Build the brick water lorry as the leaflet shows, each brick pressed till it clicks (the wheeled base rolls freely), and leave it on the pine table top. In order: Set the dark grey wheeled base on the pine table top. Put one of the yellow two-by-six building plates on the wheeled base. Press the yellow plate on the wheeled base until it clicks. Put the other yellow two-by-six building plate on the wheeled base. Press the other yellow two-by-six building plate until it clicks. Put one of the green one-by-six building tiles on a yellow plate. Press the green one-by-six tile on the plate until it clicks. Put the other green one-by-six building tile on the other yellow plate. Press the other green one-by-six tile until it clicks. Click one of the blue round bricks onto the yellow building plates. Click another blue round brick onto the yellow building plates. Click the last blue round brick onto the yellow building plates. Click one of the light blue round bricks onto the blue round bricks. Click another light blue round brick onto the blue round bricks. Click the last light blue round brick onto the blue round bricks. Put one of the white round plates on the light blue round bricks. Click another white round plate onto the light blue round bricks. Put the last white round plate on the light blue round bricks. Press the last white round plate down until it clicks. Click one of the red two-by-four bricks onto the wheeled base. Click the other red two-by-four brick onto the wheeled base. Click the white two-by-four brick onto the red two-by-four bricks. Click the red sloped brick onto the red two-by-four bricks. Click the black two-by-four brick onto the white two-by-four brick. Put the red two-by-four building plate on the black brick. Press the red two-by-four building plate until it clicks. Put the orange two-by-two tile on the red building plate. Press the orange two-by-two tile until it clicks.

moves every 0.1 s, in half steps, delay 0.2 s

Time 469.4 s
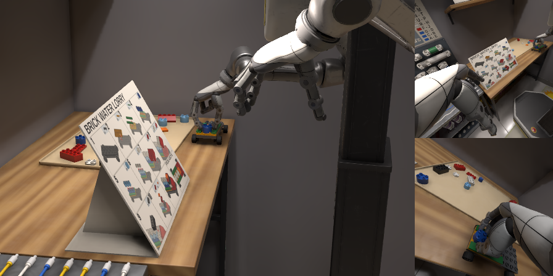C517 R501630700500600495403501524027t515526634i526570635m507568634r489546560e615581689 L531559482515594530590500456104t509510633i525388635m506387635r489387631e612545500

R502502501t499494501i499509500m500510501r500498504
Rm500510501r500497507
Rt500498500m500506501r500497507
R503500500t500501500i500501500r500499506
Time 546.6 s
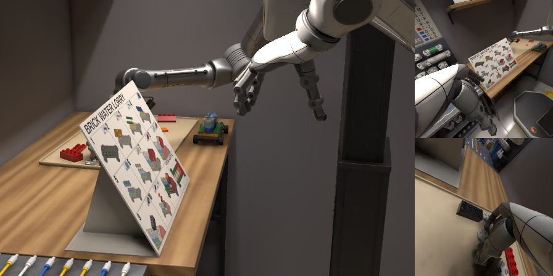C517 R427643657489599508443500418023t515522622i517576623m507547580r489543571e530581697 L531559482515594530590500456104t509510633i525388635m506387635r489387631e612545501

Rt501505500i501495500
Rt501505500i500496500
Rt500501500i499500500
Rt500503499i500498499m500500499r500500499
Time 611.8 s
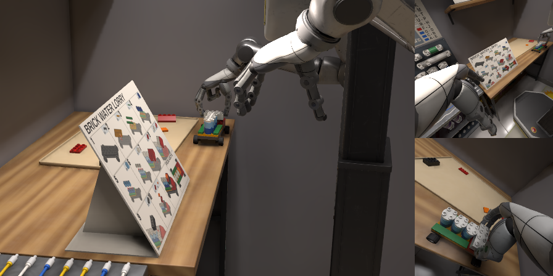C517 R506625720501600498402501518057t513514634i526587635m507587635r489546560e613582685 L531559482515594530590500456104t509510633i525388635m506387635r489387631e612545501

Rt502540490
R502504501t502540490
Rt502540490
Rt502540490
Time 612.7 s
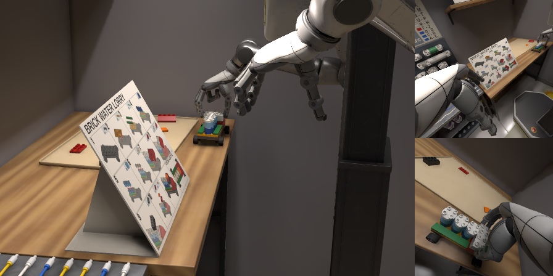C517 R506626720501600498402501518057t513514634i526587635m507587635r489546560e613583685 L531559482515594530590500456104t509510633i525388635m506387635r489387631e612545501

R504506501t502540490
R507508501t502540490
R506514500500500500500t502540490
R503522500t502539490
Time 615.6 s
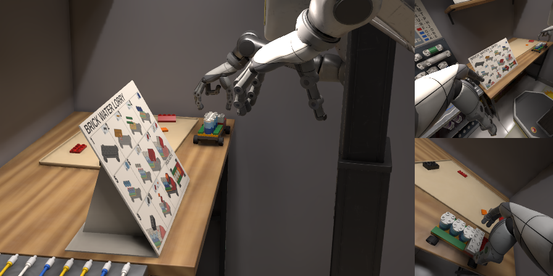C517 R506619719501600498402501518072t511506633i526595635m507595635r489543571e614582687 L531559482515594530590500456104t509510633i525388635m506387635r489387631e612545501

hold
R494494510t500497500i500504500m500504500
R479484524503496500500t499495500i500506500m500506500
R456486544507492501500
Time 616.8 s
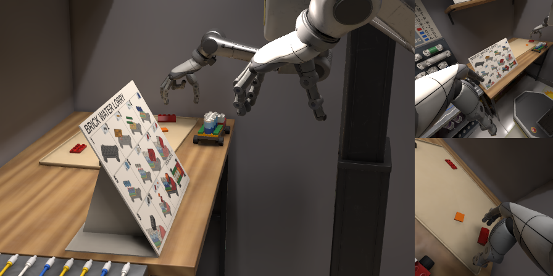C517 R476623747500599513400500500083t511501633i526601635m507601635r489543571e587581712 L531559482515594530590500456104t509510633i525388635m506387635r489387631e612545501

R468542533509492502500
R487530515506496502500
R499514504
R503506500
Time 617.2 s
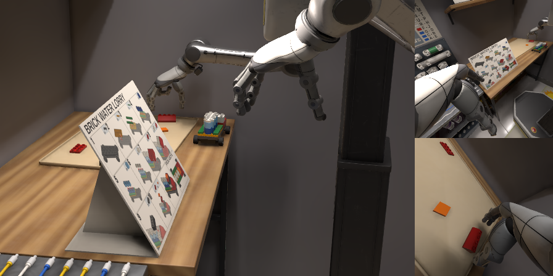C517 R465631758499598520400501492083t511501634i526601635m507601635r489543571e574578718 L531559482515594530590500456104t509510633i525388635m506387635r489387631e612545501

hold
hold
hold
hold
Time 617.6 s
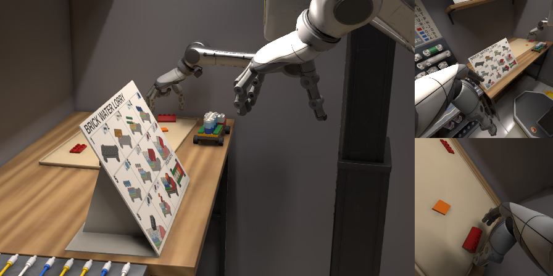C517 R465632758498598521400500492083t511501633i526601635m507601635r489543571e573579718 L531559482515594530590500456104t509510633i525388635m506387635r489387631e612545501

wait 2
R503516500t501505500i500495500m500497500
R504530501t501507500i500494500m500495500
R504534501i500494500
R503532500t501506500i500494500m500495500
R503522500t501505500i500494500m500495500
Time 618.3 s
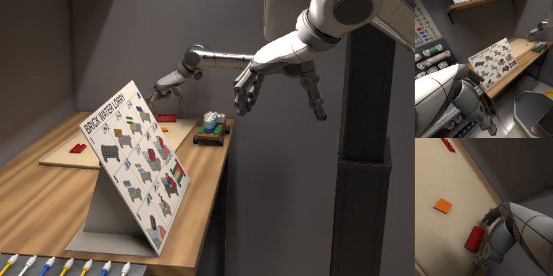C517 R465635758498598521400500492076t511505634i526597635m507598635r489543571e573579717 L531559482515594530590500456104t509510633i525388635m506387635r489387631e612545501

R502512501t501505500i500494500m500495500
R503506503t501505500i500494500m500495500
R504504501500498500500t500500501i500495500m500495500
Ri500500501m500495500
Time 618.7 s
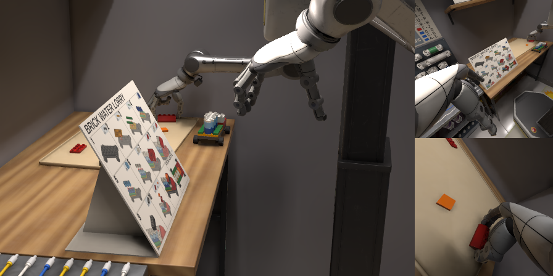C517 R465639758498598521400500492063t512511633i526590635m507592635r489543571e572580716 L531559482515594530590500456104t509510633i525388635m506387635r489387631e612545501

Rm500495500
Rt500507500i500497500m500498500
Rt502522497i499489498m499492498r500501498
Rt503536493i498482497m499485496r500500497
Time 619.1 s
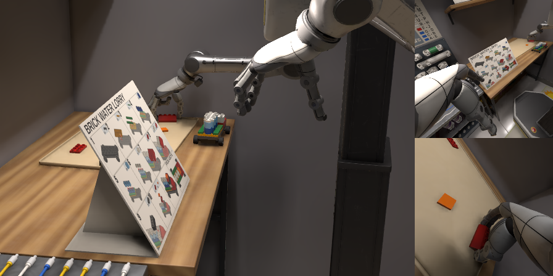C517 R465639758498598521400500491062t512510634i526589636m507587636r489543571e572580716 L531559482515594530590500456104t509510633i525388635m506387635r489387631e612545501

Rt503540491i498480497m499482495r500500497
Rt503540490i498478497m500480495r500500497
Rt503540490r500500497
Rt503540490i498478496r500500497
R502498501t503540490m499480495r500501497
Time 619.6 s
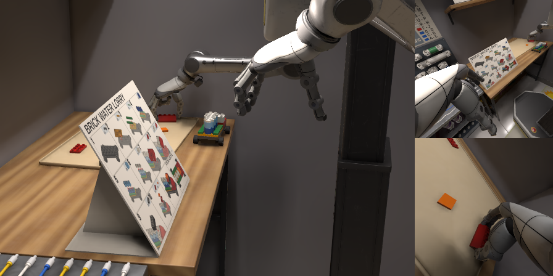C517 R465640758498598521400500491057t512513634i525587635m507587635r489543568e572580716 L531559482515594530590500456104t509510633i525388635m506387635r489387631e612545501

R501480498t503540490r500501497
R500460494500498500500t503540490r500501497e483498504
R495460485500488500500t503540490r500501497
R488470474500474500500t503540490
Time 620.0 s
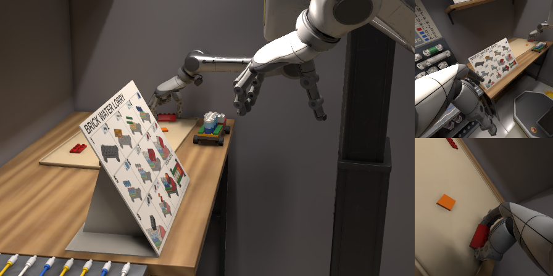C517 R465638758498598521400500491057t512513634i525587636m507587635r489544564e573579717 L531559482515594530590500456104t509510633i525388635m506387635r489387631e612545501

R485486468500466500500t503540490r500501498
R485496468497464500500t503540490r500501499
R487500467497462500500t503540490
R487502467499462502500t503540490
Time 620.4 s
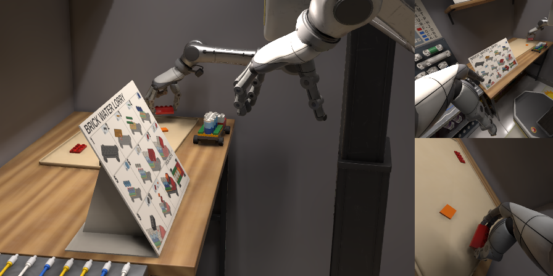C517 R463631753495598521403500475057t512513634i525586635m507587635r489545561e573576721 L531559482515594530590500456104t509510633i525388635m506387635r489387631e612545501

R484502467499462502500t502540490
R485502466498462499500t502540490
R487500467498460499500t502540490
R485500468499462502500t502540490
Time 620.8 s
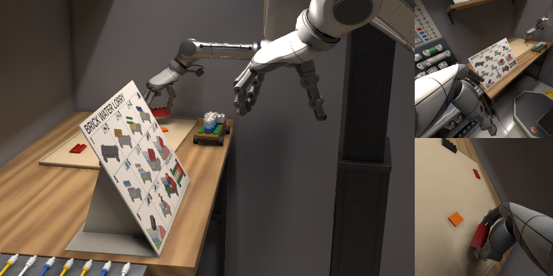C517 R459631745489598519414500449057t512513634i525586635m507587635r489546560e570572727 L531559482515594530590500456104t509510633i525388635m506387635r489387631e612545501

R484500467499462502500t502540490
R485502466498462499500t502540490
R485500468498462499500t502540490i499479496
R485502468498462499500t502540490
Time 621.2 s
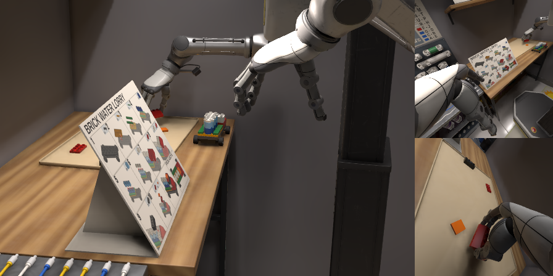C517 R455631737484598515432500427057t512513634i525586635m507587635r489546560e564568731 L531559482515594530590500456104t509510633i525388635m506387635r489387631e612545501

R485502466497462500500t502540490
R485500466499462502500t502540490
R485500468500462500500t502540490
R485500468500462500500t502540490
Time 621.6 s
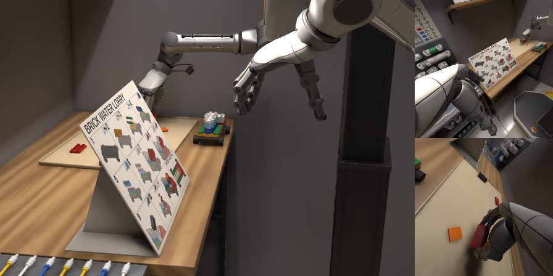C517 R451631730481598509455500411057t512513634i526586635m507587635r489546560e555565733 L531559482515594530590500456104t509510633i525388635m506387635r489387631e612545501

R484500467498462499500t502540490
R484500464498464499500t502540490
R479500455500470500500t502540490
R472502444500476500500t502540490
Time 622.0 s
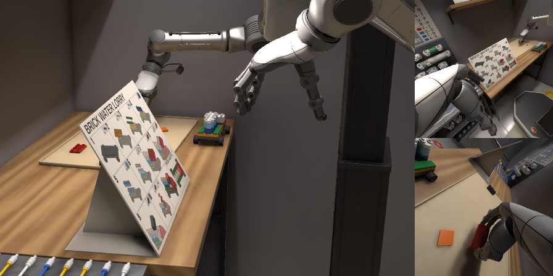C517 R447631722479598504483500402057t512513634i526586635m507587635r489546560e544563732 L531559482515594530590500456104t509510633i525388635m506387635r489387631e612545501

R467508434t502540490
R467514431t502540490
R477522450500500500500t502540490
R491526476t502540489
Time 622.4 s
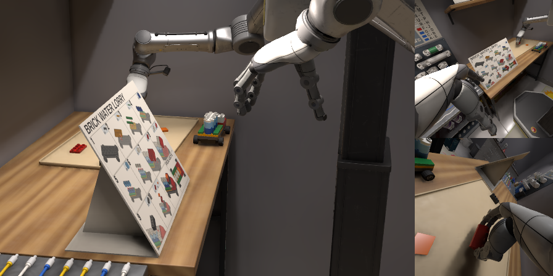C517 R440631710479598500500500400057t512513634i526586635m507587635r489546560e534563728 L531559482515594530590500456104t509510633i525388635m506387635r489387631e612545501

R500524494t502540489
R504520498t502540490
R504518501t501540490
R503518500t501540490
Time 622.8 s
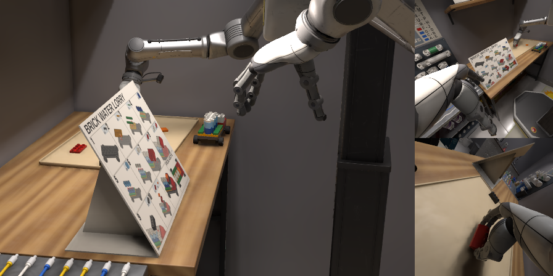C517 R437636703479598500500500400057t512513634i526586635m507587635r489546560e530566723 L531559482515594530590500456104t509510633i525388635m506387635r489387631e612545501

R503512500t502540490
Rt501540490
Rt501540490
Rt501540490
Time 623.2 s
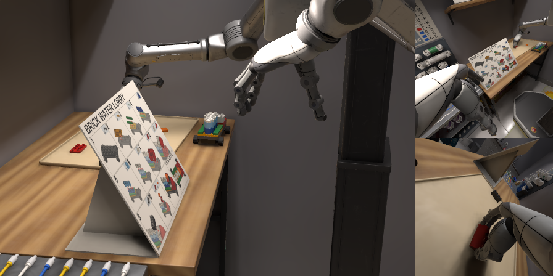C517 R437640703479598500500500400057t512513634i526586635m507587635r489546560e529566721 L531559482515594530590500456104t509510633i525388635m506387635r489387631e612545501

Rt501540490
Rt501540490
Rt500521497i499489499m500490498
Rt500501500i500499500m500499500
Rt500499500i500501500m500501500
hold
Rt500501500i500502500m500501500
Rt500501500m500501500
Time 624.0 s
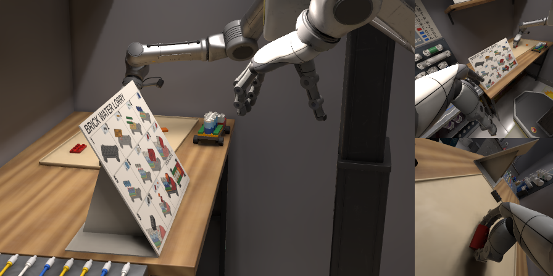C517 R437640703479598500500500400061t512510634i526587635m507587635r489546560e529566722 L531559482515594530590500456104t509510633i525388635m506387635r489387631e612545501

Rt499497500i500505500m500505500
Rt499494500i500510500m500509500r500498505
Rt499493500i499513500m500509500r500499506
Rt499496500i499512499m499505500r500499506
Rt500499500i499503500m499500500r500499506
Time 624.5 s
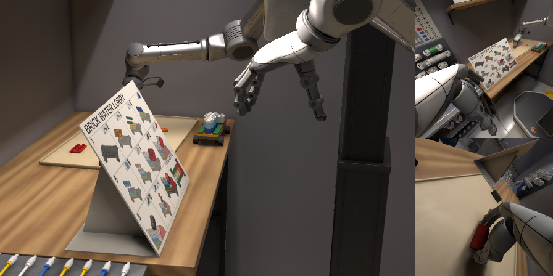C517 R437640703479598500500500400072t511506634i526595636m507595635r489545563e529566721 L531559482515594530590500456104t509510633i525388635m506387635r489387631e612545501

Rt500501500i500497500r500499505
Ri500494501m500499500
Rt500501500i500496500
hold
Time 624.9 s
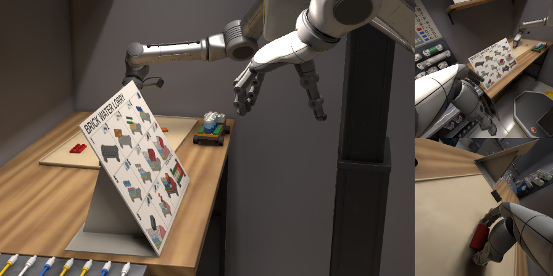C517 R437640703479598500500500400078t511504634i525599635m506597635r489544570e529567721 L531559482515594530590500456104t509510633i525388635m506387635r489387631e612545501

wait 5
R503498500
hold
hold
hold
R504488501t499497500i500504500m500504500
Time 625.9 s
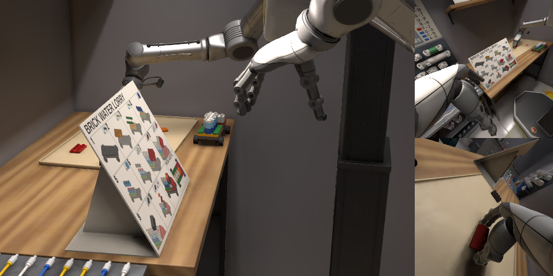C517 R437639703479598500500500400076t511505634i525597635m507597635r489544571e530566722 L531559482515594530590500456104t509510633i525388635m506387635r489387631e612545501

R504476501500500497500
R502474501501500487500
R499478502500500479500
R497480500500500473500
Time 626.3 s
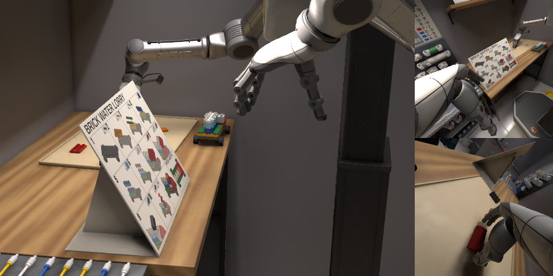C517 R437636703481598500500500400082t511502634i525600635m507600635r489544571e530566723 L531559482515594530590500456104t509510633i525388635m506387635r489387631e612545501

R499480502500500473500
R500486500500500484500
R503496500500500494500
hold
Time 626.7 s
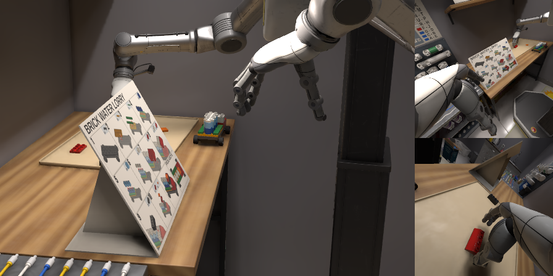C517 R436632703499600500500500400083t511502634i525600635m507601635r489544571e521561722 L531559482515594530590500456104t509510633i525388635m506387635r489387631e612545501

hold
R503502500500532500500
R503502500500564500500
R507502501499576502500
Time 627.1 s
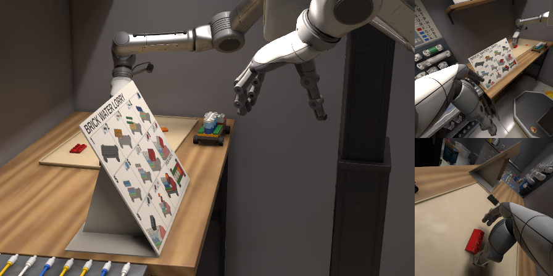C517 R436632703500600500498500400083t511502634i525600635m507601635r489544571e519560721 L531559482515594530590500456104t509510633i525388635m506387635r489387631e612545501

R506500502500576503500
R504502501500576503500e551542478
R503502500500578503500
R503502500500578503500
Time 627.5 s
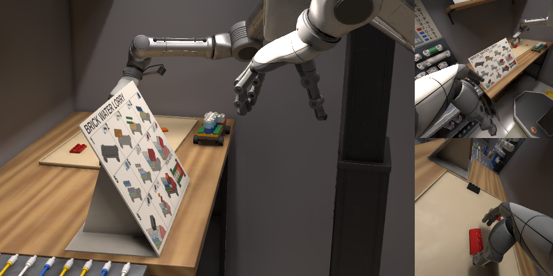C517 R437631703501600500446501416083t511502634i525600635m507601635r489544571e534567723 L531559482515594530590500456104t509510633i525388635m506387635r489387631e612545501

R503502500500578503500
R503502500502578501500e519556421
R503502500502576501500
R504502498502576501500
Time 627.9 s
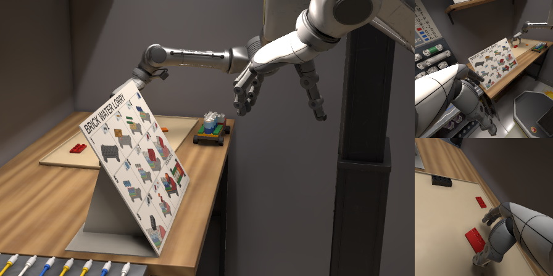C517 R437631703500600500409500460083t511502634i525600635m507601635r489544571e547578715 L531559482515594530590500456104t509510633i525388635m506387635r489387631e612545501

R504502498502578501500
R503502500503578500500e474530397
R504504498503576500500e469512438
R503502500503576500500e465498477
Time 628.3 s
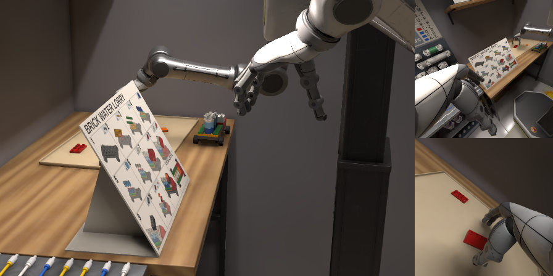C517 R437631703500600498401500515083t511502634i525600635m507601635r489544571e551589695 L531559482515594530590500456104t509510633i525388635m506387635r489387631e612545501

R503502503503576500500e454492489
R502502501503578500500e443488498
R503502500503578500500e432482504
R502500501503576500500e424476502
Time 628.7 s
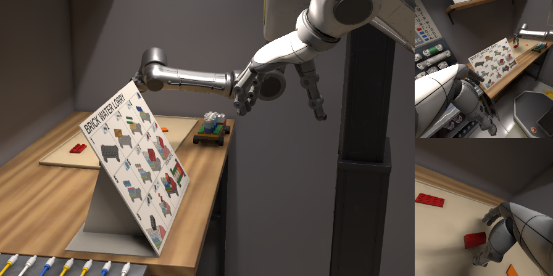C517 R437632703500600499425501566083t511502634i525600635m507601635r489544571e547590687 L531559482515594530590500456104t509510633i525388635m506387635r489387631e612545501

R502500501501576498500e416472498
R502500501501578498500e411474477
R502500501501572498500
R503500500501544498500
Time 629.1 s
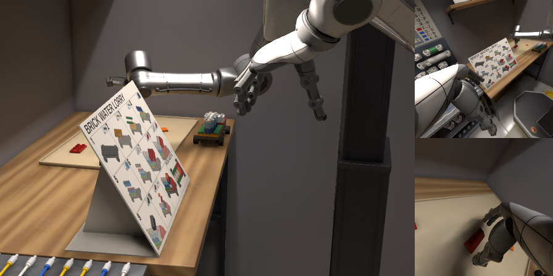C517 R437632703499600500473500596083t511502634i525600635m507601635r489544571e537587688 L531559482515594530590500456104t509510633i525388635m506387635r489387631e612545501

R504500498501516498500
hold
hold
R507490501499500510500
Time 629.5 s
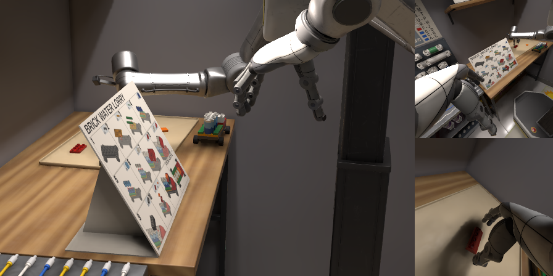C517 R437632703500600500500500600083t511502634i525600635m507601635r489544571e528585682 L531559482515594530590500456104t509510633i525388635m506387635r489387631e612545501

R508482499498498520500
R511498499500498527500
R510516501499498528500e532508515
R508518499498498520500e515500516
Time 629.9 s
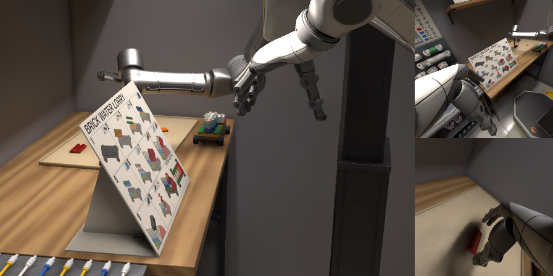C517 R437629703490600500499500600083t511502634i525600635m507601635r489544571e532587682 L531559482515594530590500456104t509510633i525388635m506387635r489387631e612545501

Re493494508
hold
hold
hold
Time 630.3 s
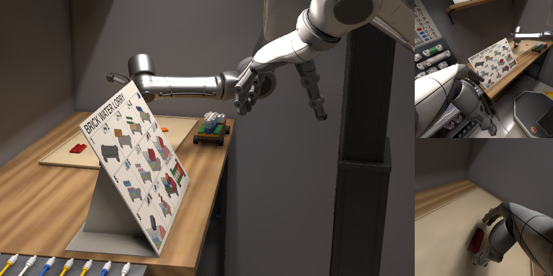C517 R438632703479598500498500600083t511502634i525600635m507601635r489544571e539589684 L531559482515594530590500456104t509510633i525388635m506387635r489387631e612545501

hold
hold
R500516503t500502500i500496500m500497500e477490511
R498530506500498500500t501504500i500495500m500495500e476486524
R499534507i500495500e477488517
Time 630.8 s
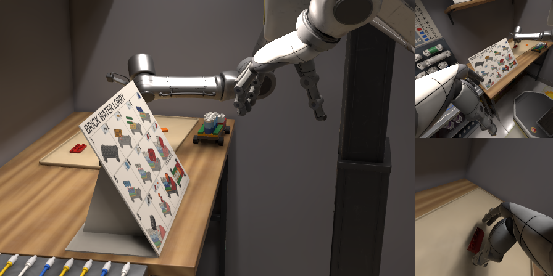C517 R438632703479598499498500600083t511502634i525600635m507601635r489544571e539589685 L531559482515594530590500456104t509510633i525388635m506387635r489387631e612545501

R500530503500498500500t501504500i500495500m500495500
R502520501t501504500i500495500m500495500
R503512500t501504500i500495500m500495500
Rt501504500i500495500m500495500
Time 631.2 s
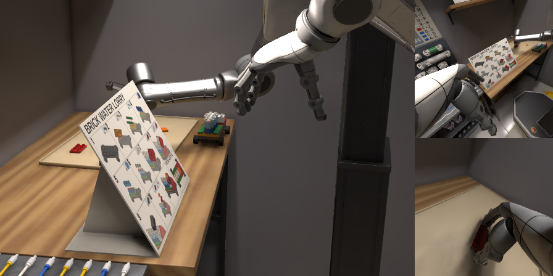C517 R437639703480598500497500600072t511506634i525594635m507595635r489544571e538588688 L531559482515594530590500456104t509510633i525388635m506387635r489387631e612545501

Rt501504500i500495500m500495500
Rt501504500i500495500m500495500
Rt500499500i500495500m500495500
Rt500501500i500499500m500499500
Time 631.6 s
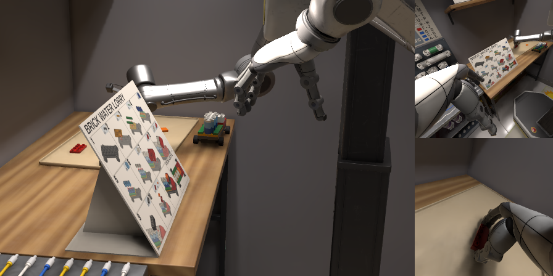C517 R437639703479598500497500600062t512510634i525588635m507589635r489544571e538588688 L531559482515594530590500456104t509510633i525388635m506387635r489387631e612545501

Rt501516499i500494500m500494499r500500499
Rt503533495i499488498m500488497r500500497
Rt504542491i499482497m500482495
Rt503539491i498481497r500500497
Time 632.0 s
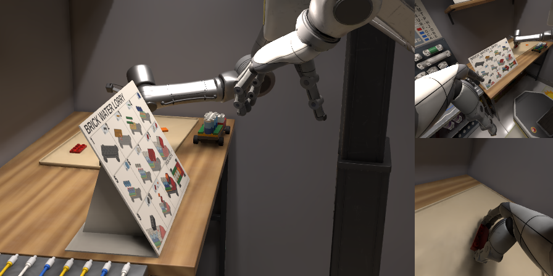C517 R437639703479598500497500600059t512511634i526587636m507587636r489544570e538588688 L531559482515594530590500456104t509510633i525388635m506387635r489387631e612545501

Rt504540490i498478496m499479494r500500497
Rt504540490r500500497
R502498501t504540490r500500497
R503480503t504540490r500501497
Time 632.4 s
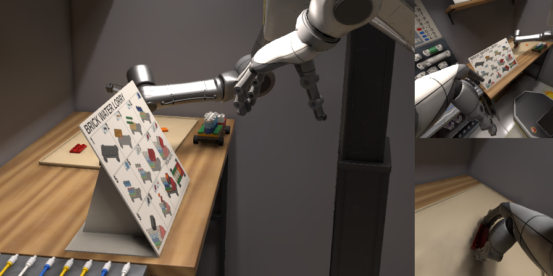C517 R437639703479598500497500600057t512513634i526586635m507587635r489544566e538588688 L531559482515594530590500456104t509510633i525388635m506387635r489387631e612545501

R507458504500496500500t504540490r500501497
R530444511500478500500t503540490r500501497
R558442522500460500500t503540490r500501498e562496565
R583454533499450502500t503540490r500501498e593490585
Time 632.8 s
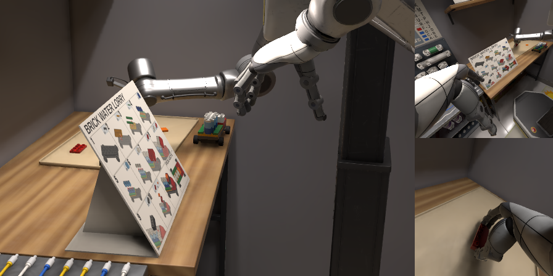C517 R437633704479598499494500600057t512513634i526586635m507587635r489545563e539588689 L531559482515594530590500456104t509510633i525388635m506387635r489387631e612545501

R600468540499446502500t503540490r500501499e612478591
R607478541498446499500t503540490e621462593
R607478539498446499500t503540490e618444593
R606478540499444502500t503540490e618426593
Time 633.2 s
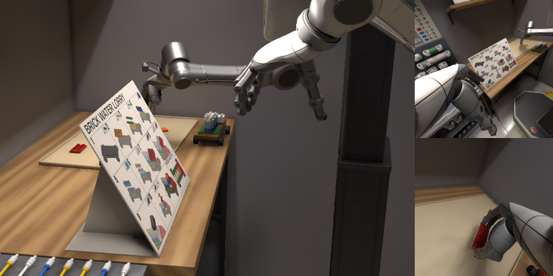C517 R456624710481598492458499591057t512513634i526586635m507587635r489546560e562586705 L531559482515594530590500456104t509510633i525388635m506387635r489387631e612545501

R606478540499444502500t503540490e612408593
R604478539497446500500t503540490
R599480536497450500500t503540490
R580484530497460500500t503540490
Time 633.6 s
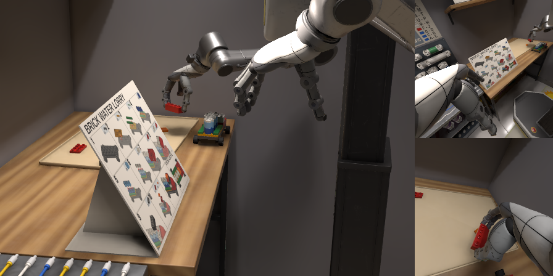C517 R478618718486598485426499567057t512513634i526586635m507587635r489546560e591570725 L531559482515594531590500456104t509510633i525388635m506387635r489387631e612545501

R558490522497472500500t503540490
R532496512498484499500t503540490
Rt503540490
Rt503540490
